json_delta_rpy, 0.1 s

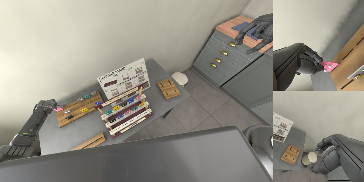R 360 -400 1371, 0 0 -100, 100 0 0, 36, tips 13 15 104, 20 63 105, 5 63 105, -9 34 56, -18 32 50. L 479 550 868, -11 29 -95, -92 -39 -1, 0, tips 12 -35 105, 20 -44 106, 6 -46 105, -8 -33 51, -18 -33 46. Base. Camera 120 -10 1576, 51 -7 -86, -14 -99 0

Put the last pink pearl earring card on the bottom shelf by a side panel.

{"right": {"position": {"x": 0.0, "y": 0.4, "z": 0.1}}, "left": {"position": {"x": -5.7, "y": -14.5, "z": 15.0}, "rotation": {"roll": 0.1, "pitch": -1.3, "yaw": 0.0}, "grip": 0.01, "ring": {"ring_x": 0.1, "ring_y": -0.9, "ring_z": -1.6}, "little": {"little_x": -0.3, "little_y": -1.1, "little_z": -0.6}}}
